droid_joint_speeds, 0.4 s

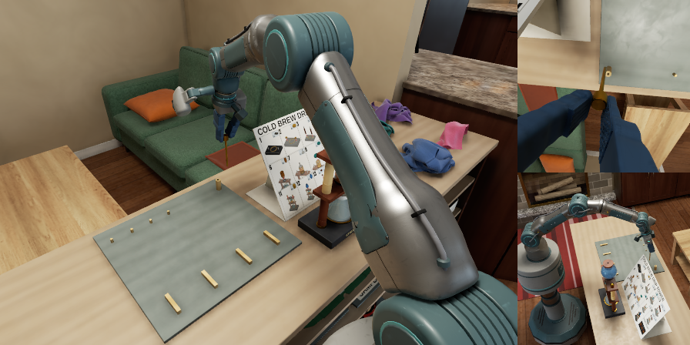R joints 4 51 62 1 51 -5, 804 -46 234, 29 0 -96, -1 100 0, 16. Torso joints 229. Base. Camera -46 282 713, 73 -39 -56, -47 -88 0

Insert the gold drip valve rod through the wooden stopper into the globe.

[0.13, -0.65, 0.74, 0.03, -0.10, -0.11, 0.88, 0.000, 0.000, 0.000, 0.000]
